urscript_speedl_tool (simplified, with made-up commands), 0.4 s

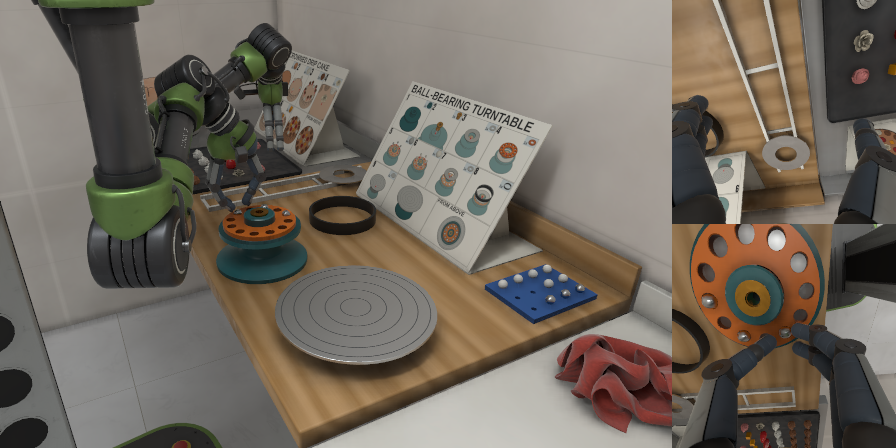R -187 407 914, 0 100 0, -89 0 -46, 16, tips 0 -17 145, 12 16 147, -12 16 147. L -155 391 1255, 0 100 -1, -17 1 98, 126, tips 0 86 139, 12 -85 140, -12 -85 140. Base. Camera 522, 0 45 89, 100 0 0

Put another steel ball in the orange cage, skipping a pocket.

right: speedl(in_tool([0.124, -0.121, -0.039, 0.00, -0.01, 0.34]), a=5)
right: rq_move(221)
right: set_thumb([0.000, 0.000, 0.000])
right: set_index([0.000, 0.000, 0.000])
right: set_middle([0.000, 0.000, 0.000])
left: speedl(in_tool([0.000, 0.000, 0.000, 0.00, 0.00, 0.00]), a=5)
left: rq_move(0)
left: set_thumb([0.000, 0.000, 0.000])
left: set_index([0.000, 0.000, 0.000])
left: set_middle([0.000, 0.000, 0.000])
set_base([0.000, 0.000, 0.000])
